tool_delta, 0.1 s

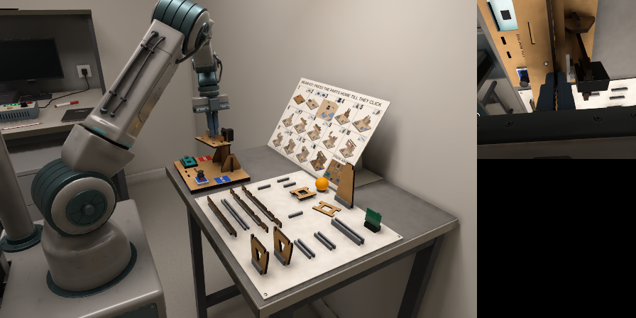R -84 363 968, 9 98 -19, 91 0 41, 3. Base. Camera 1370, 0 43 90, 100 1 0

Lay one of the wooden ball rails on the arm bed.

R500500505500500500497 B500500500
